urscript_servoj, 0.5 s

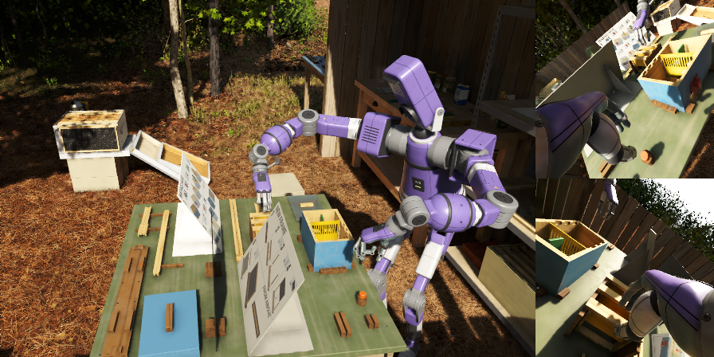R joints -49 113 57 69 148 -52 -75, 562 -390 136, 9 11 -99, 61 78 14, 29, tips 14 25 125, 23 69 126, 7 70 126, -10 40 66. L joints 109 39 -76 78 98 -64 -28, 604 117 178, 0 0 -100, -45 89 0, 33, tips 15 -23 125, 23 -70 125, 6 -70 126, -10 -40 66. Torso joints 411. Base. Camera 1626 635 988, -65 -62 -44, -69 72 1
servoj([-0.8493, 1.9807, 0.9962, 1.2052, 2.5884, -0.9071, -1.3106]) # right
rq_move(177) # right
set_thumb([0.014, 0.025, 0.125]) # right
set_index([0.023, 0.069, 0.126]) # right
set_middle([0.007, 0.070, 0.126]) # right
set_ring([-0.010, 0.040, 0.066]) # right
servoj([1.9053, 0.6879, -1.3255, 1.3686, 1.7181, -1.1161, -0.4934]) # left
rq_move(168) # left
set_thumb([0.015, -0.023, 0.125]) # left
set_index([0.023, -0.070, 0.125]) # left
set_middle([0.006, -0.070, 0.126]) # left
set_ring([-0.010, -0.040, 0.066]) # left
set_torso([0.411])
set_base([0.000, 0.000, 0.0000])

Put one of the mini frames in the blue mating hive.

servoj([-0.9118, 1.9992, 1.0065, 1.1823, 2.6230, -0.8756, -1.3570]) # right
rq_move(178) # right
set_thumb([0.015, 0.025, 0.125]) # right
rq_move(167) # left
set_index([0.023, -0.071, 0.125]) # left
set_middle([0.006, -0.071, 0.126]) # left
set_base([0.000, 0.000, 0.0002])
